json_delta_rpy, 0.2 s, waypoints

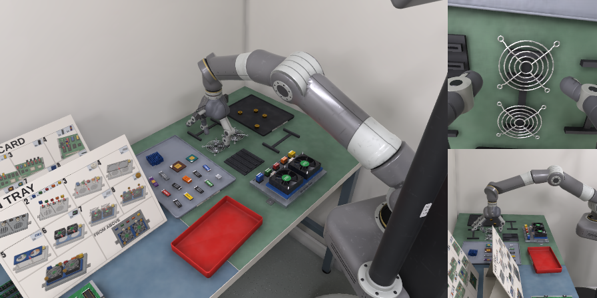R 684 330 66, 0 0 -100, 87 49 0, 84, tips 0 -55 176, 30 123 158, 0 52 178, -30 125 156. Base. Camera -386 576 885, 75 -19 -63, -27 -96 -3

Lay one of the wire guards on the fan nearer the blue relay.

{"arm": {"position": {"x": 3.9, "y": 2.3, "z": -6.6}, "rotation": {"roll": 0.3, "pitch": -0.3, "yaw": 0.0}, "thumb": {"thumb_x": 0.0, "thumb_y": -0.1, "thumb_z": -0.3}, "index": {"index_x": 0.0, "index_y": 1.7, "index_z": -0.8}, "middle": {"middle_x": 0.0, "middle_y": 0.4, "middle_z": 0.0}, "ring": {"ring_x": 0.0, "ring_y": -0.2, "ring_z": 0.2}}, "base": {"forward": -0.1, "left": 0.0, "turn_left": 0.0}}
